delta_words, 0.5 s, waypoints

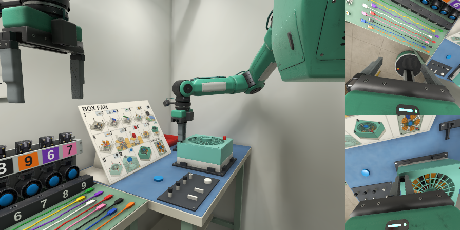R 43 214 885, 0 100 0, 49 0 87, 13. L -204 13 358, 0 100 0, 30 0 96, 110. Base. Camera 336, 0 13 99, 100 -1 0

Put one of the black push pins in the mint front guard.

R down 1 tipaway 0 open 11 L left 1 away 1 tipaway 0 B500500500
